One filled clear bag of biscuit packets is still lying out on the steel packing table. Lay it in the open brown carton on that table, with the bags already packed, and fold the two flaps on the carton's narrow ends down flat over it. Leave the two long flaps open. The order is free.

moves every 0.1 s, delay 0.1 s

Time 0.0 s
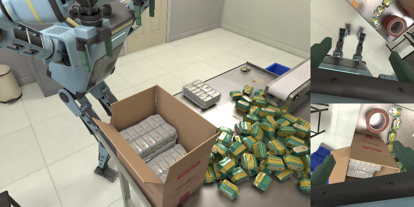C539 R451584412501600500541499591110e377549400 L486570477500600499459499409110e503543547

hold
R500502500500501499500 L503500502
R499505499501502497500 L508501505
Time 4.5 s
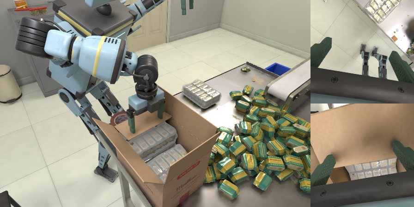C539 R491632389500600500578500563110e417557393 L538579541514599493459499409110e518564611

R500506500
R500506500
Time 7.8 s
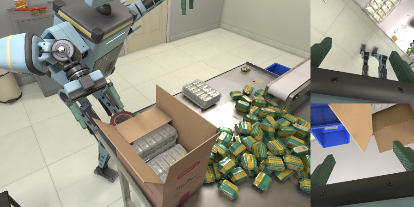C539 R460605366553564445578488561110e355573396 L538579541514599493459499409110e518564611

hold
hold
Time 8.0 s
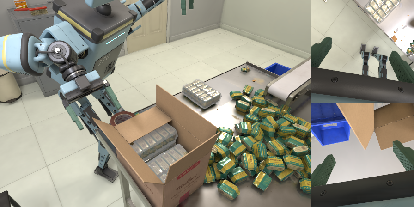C539 R459604365555562444578488562110e352572399 L538579541514599493459499409110e518564611

hold
hold
Re500509496
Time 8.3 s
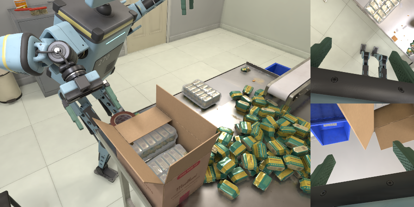C539 R459604366555562444578488562110e352572399 L538579541514599493459499409110e518564611

Re502520491
R500500499e501524490
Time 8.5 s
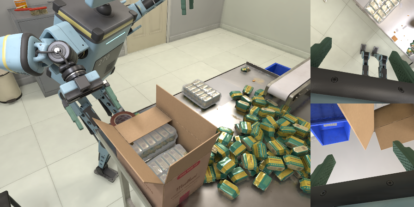C539 R459604366555562444578488562110e352573398 L538579541514599493459499409110e518564610

Re502525490
Re503523491
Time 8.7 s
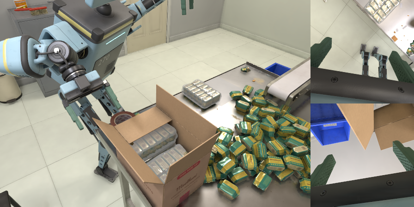C539 R459604365555562444578488562110e352578396 L538579541514599493459499409110e518564611

Re504520492
Re503517494
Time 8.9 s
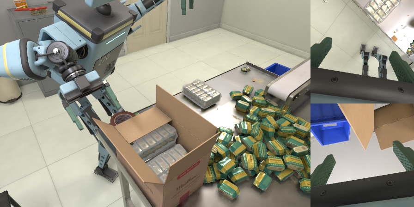C539 R459604365555562444578488562110e353583394 L538579541514599493459499409110e518564611

Re505517494
R500500500e505514495
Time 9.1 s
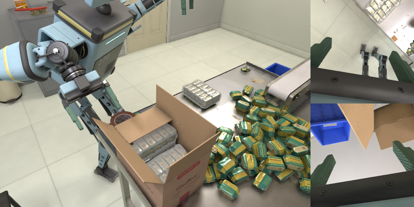C539 R459604365555562444578488562110e354587393 L538579541514599493459499409110e518564611

Re503512496
Re505512496
